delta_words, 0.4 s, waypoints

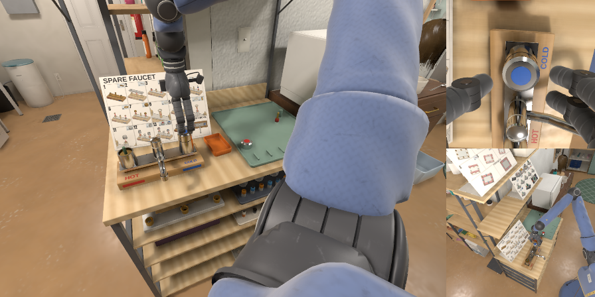R -140 346 593, 0 100 0, 38 0 -92, 60, tips 0 -42 176, 15 41 178, -15 40 178. Base. Head -56 37. Camera 522, 0 61 79, 100 0 0

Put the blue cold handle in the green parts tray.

R right 1 down 38 tipaway 0 open 1t500499500i500501500m500501500 B500500500
